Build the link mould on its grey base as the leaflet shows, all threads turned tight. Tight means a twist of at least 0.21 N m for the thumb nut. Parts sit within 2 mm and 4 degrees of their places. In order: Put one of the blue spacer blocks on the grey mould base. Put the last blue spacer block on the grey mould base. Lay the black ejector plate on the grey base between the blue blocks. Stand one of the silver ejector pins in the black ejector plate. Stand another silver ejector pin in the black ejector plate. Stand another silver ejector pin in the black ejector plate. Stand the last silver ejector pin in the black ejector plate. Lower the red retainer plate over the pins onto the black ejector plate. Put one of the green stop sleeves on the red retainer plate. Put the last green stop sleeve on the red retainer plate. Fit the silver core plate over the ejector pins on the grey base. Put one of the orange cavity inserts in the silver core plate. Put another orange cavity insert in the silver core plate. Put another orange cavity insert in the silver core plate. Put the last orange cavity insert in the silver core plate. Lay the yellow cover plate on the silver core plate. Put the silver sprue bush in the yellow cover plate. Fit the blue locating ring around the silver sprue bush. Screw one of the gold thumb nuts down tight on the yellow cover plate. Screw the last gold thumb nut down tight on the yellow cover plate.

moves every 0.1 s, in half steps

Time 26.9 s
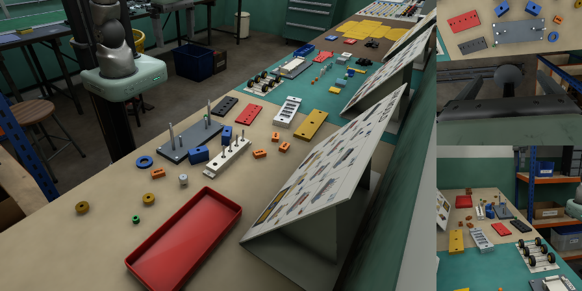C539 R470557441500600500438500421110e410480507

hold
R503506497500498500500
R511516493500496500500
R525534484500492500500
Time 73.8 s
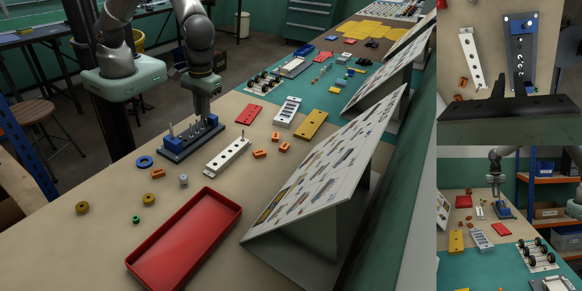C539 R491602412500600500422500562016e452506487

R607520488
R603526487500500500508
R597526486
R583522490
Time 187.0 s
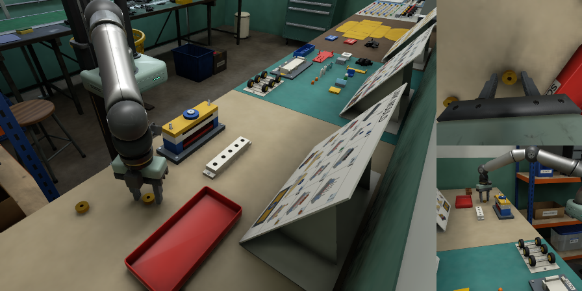C539 R456627355500600500598500479047e425542436

hold
hold
R500500500500500500460
R500500500500500500460
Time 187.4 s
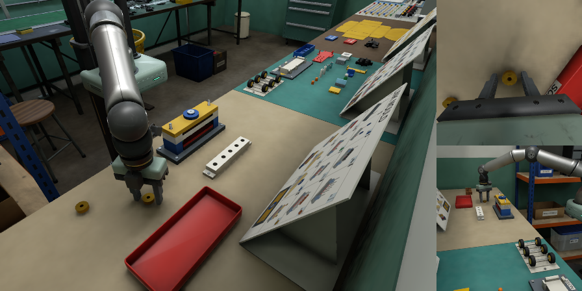C539 R456627355500600500598500479042e425542436

R500500500500500500460
R500502500500500500490
R500498500500500500490
R502488501500498500490
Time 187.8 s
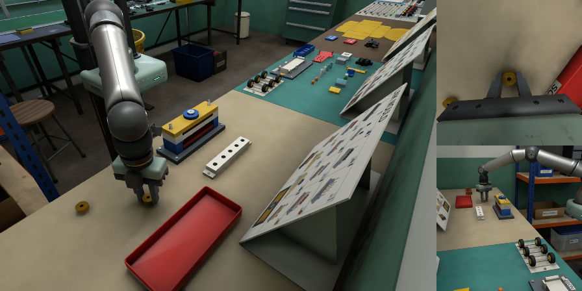C539 R456627355500600500598500480027e425542436

R502472505
R505452521
R510436542500498500500
R516436568
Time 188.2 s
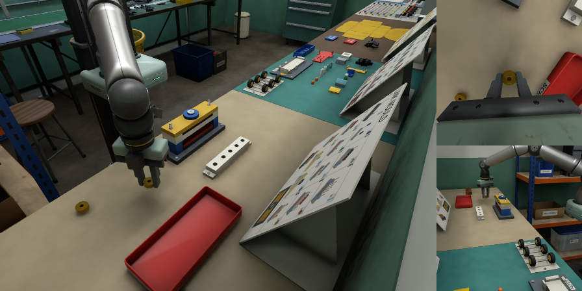C539 R458616362500600499598499481027e425532440

R520442586502498501500
R519444592502496501500e507408569
R519444592
R521446593500498500500
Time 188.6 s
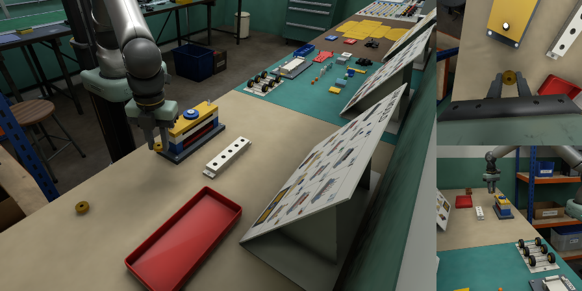C539 R462604382500600499599499483027e425511455

R519446592500496500500
R519450588
R517460576502498501500
R512486549
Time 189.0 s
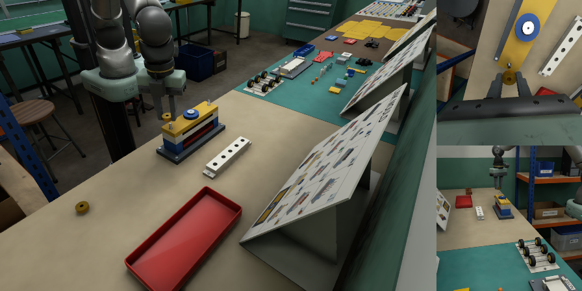C539 R466595400501600499599499485027e423498469

R507508522
R502512505
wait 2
R500500500
R500502500
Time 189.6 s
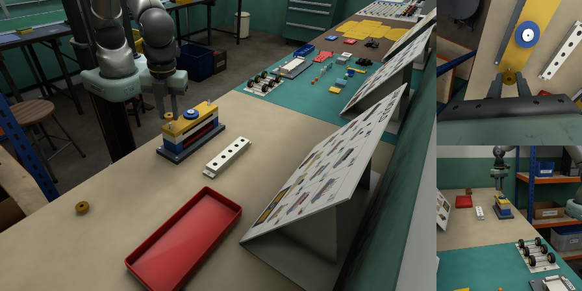C539 R466596401500600500599500485027e423497470

R500506500
R500510500
R500510500
R500510500
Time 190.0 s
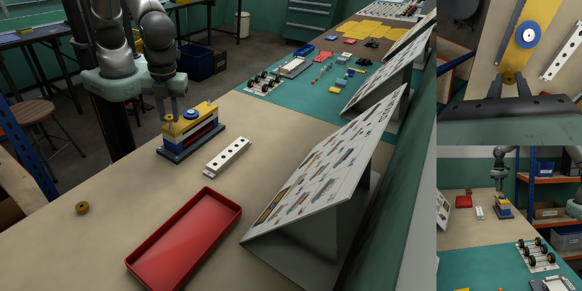C539 R466598401500600500599500485027e423498469

R500510500
R501510498
R501508498
R500508500
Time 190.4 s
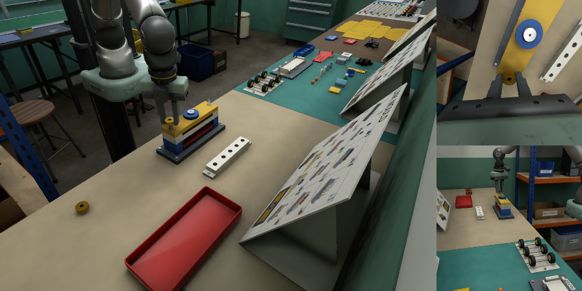C539 R466600401500600500599500485027e424499469

R499508502
R500508500
R500508500
R500508500
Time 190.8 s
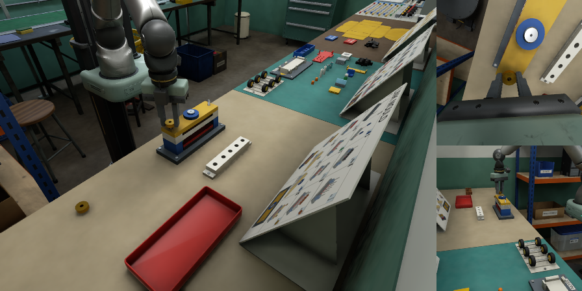C539 R466602401500600500599500485027e424499468

R500506500
hold
hold
R500504500500544500500
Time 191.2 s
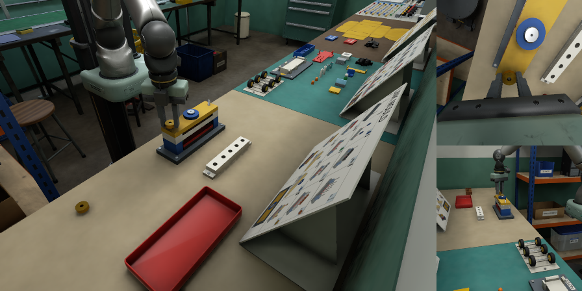C539 R466603401500600500598500481027e424499468

R500504500500590500500
R500504500500606500500
R500504500500606500500
R500504500500606500500e532506516
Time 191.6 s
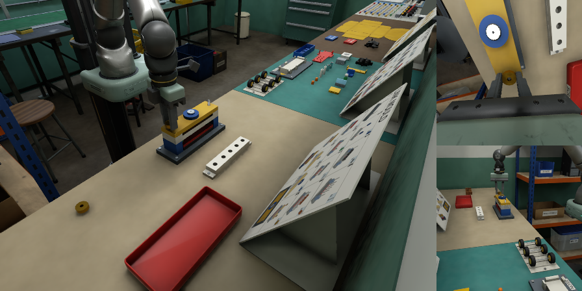C539 R466603401500600500556499417027e429499471

R500504500500606500500
R500504500500606500500
R500504500502608501500
R501504498502608501500
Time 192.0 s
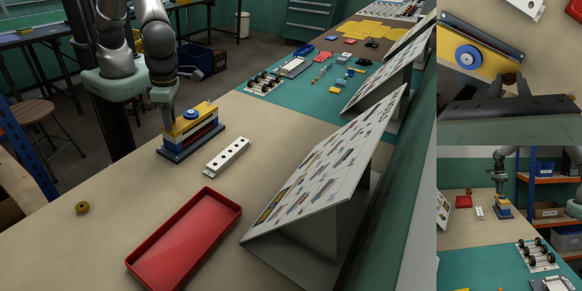C539 R466603401500600500479500402027e435501474

R501504498500606500500
R501504498500606500500
R501504498500606500500e535512515
R501504498500606500500
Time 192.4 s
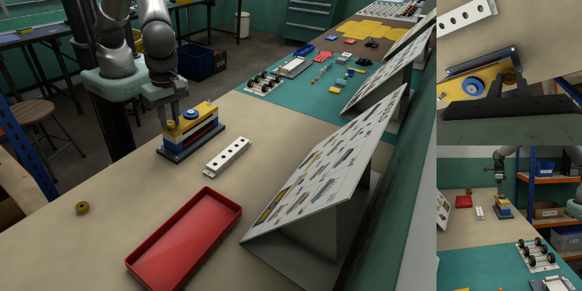C539 R466603401500600500416500446027e441502477

R501504498500608500500
R501504498500608500500
R500504500500606500500
R500504500500606500500
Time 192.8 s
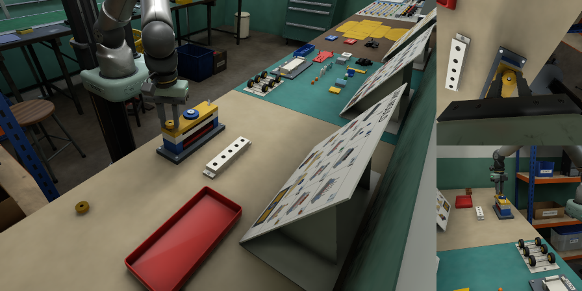C539 R466603401500600500403500523027e447505480

R500504500500606500500e535522515
R500504500500608500500
R500504500500608500500
R500504500500606500500
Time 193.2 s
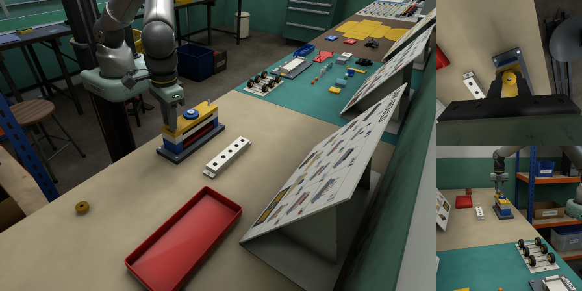C539 R466603401500600500450500586027e454509484

R500504500500606500500
R500504500500608500500e536530513
R500504500500604500500
R500504500500588500500
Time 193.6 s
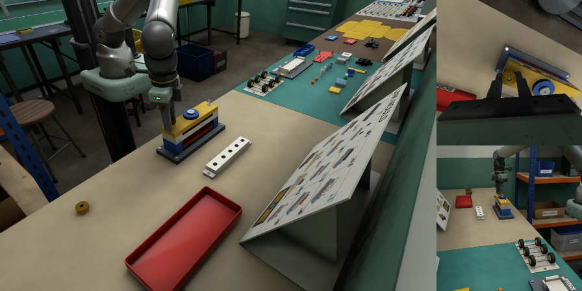C539 R466603401500600500524500597027e460515486

R500504500500568500500
R500504500500540500500
hold
hold
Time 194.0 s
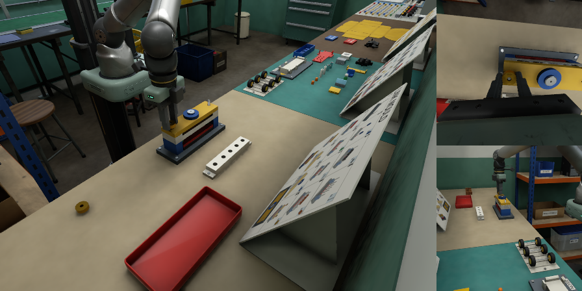C539 R466603401500600500547500588027e463517487

R500500500
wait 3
R500502500500500500511
R500504500500492500500
R500504500500456500500
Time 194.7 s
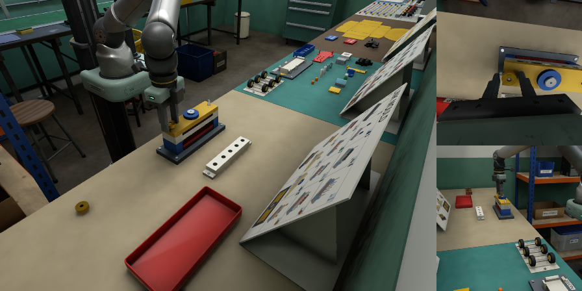C539 R466603401500600500541500591038e462517487

R498502499500416500500
R498500499500398500500
R501500498500394500500
R501498498500394500500e474480489
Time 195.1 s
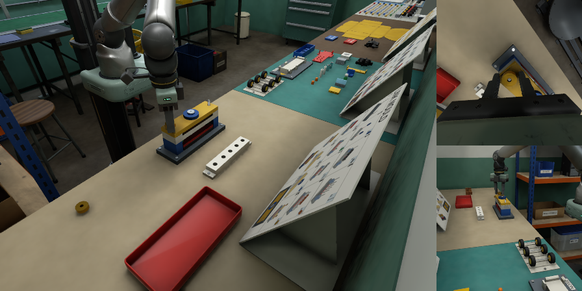C539 R466604401500600500466500594038e456511484

R500498500500394500500
R502500501500394500500
R500500500500394500500
R500500500500394500500
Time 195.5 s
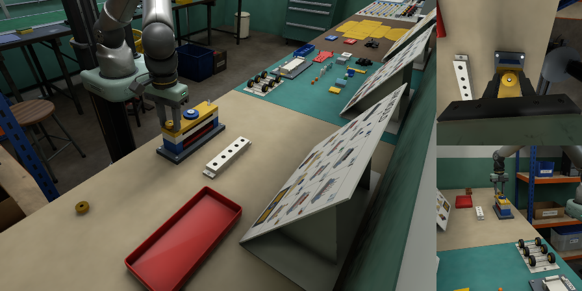C539 R466603401500600500408500540038e450507482

R500500500500394500500
R500500500500394500500e475488487
R500500500500394500500
R502500501500394500500
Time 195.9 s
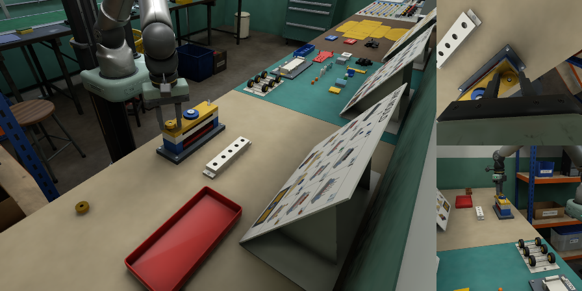C539 R466604401500600500408500461038e444504479

R500498500502394501500
R500500500502394501500
R500500500500394500500
R500500500500396500500
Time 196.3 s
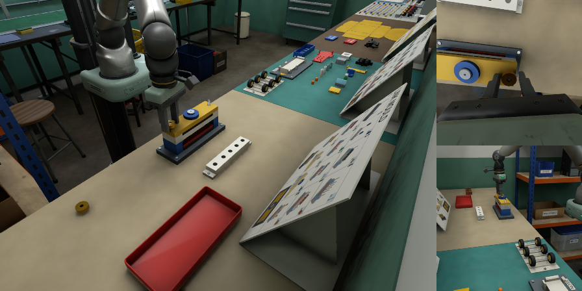C539 R466603401500600500465500406038e437502475

R500500500500394500500e479494488
R500500500501394498500
R499500502501394498500
R500500500500394500500
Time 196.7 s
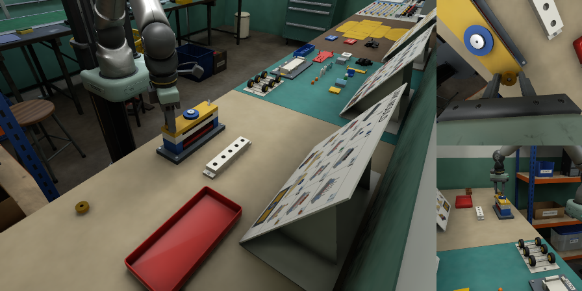C539 R466603401500600500543500410038e432500472

R500500500500394500500
R500500500500396500500
R500500500500396500500
R500500500500394500500e478498490
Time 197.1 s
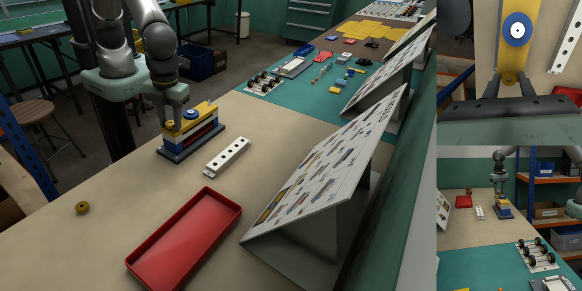C539 R466603401499600500595501469038e426500468

R498500499501396498500
R499500502501412498500
R500500500500434500500
R500500500500462500500
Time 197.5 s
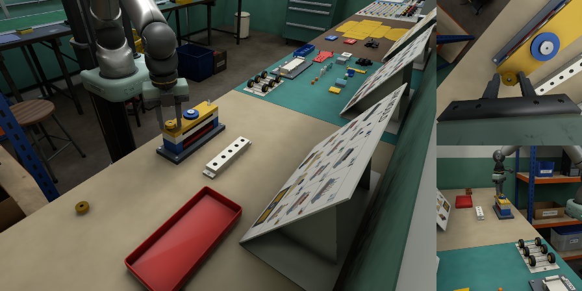C539 R466603401500600500596500527038e422500466

hold
hold
hold
R500500500500500500462
hold
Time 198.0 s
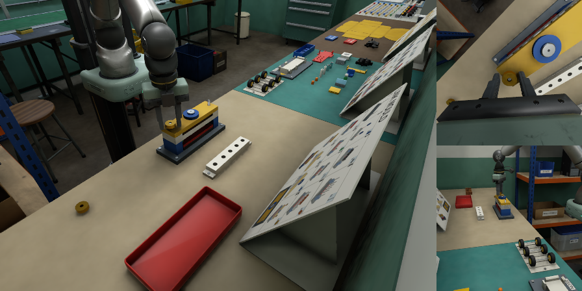C539 R466603401500600500596500530029e421500465

hold
R500500500
R500500500500526500500
R500500500500568500500
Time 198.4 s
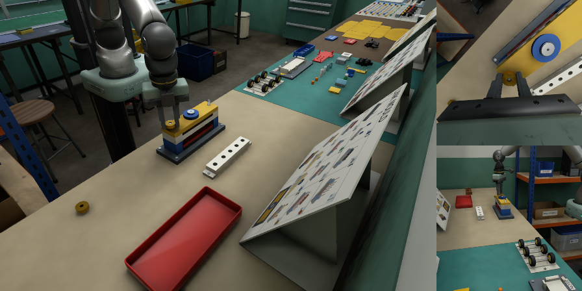C539 R466603401500600500597500522027e422500466

R500500500500596500500
R500500500500604500500
R500500500500606500500e532502518
R500500500499606502500
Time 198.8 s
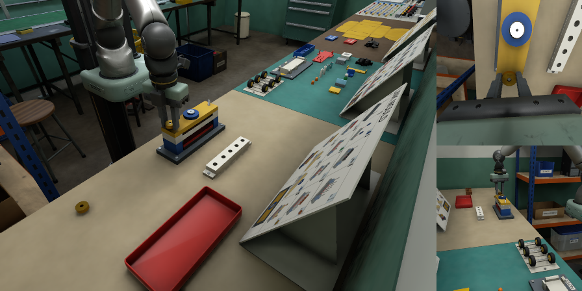C539 R466603401500600500586500448027e427500469

R500500500499606502500
R500500500500606500500
R500500500500606500500
R501500498500606500500
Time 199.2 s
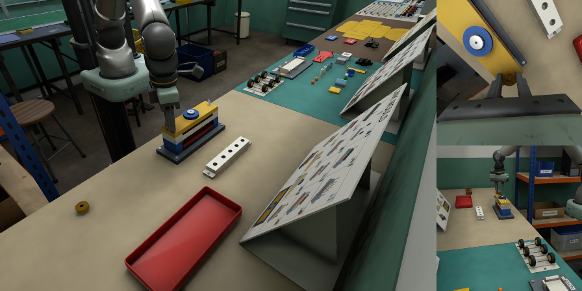C539 R466604401500600500522500402027e433500472

R501500498500606500500
R501500498500606500500
R501500498500606500500e532510516
R501500498500606500500
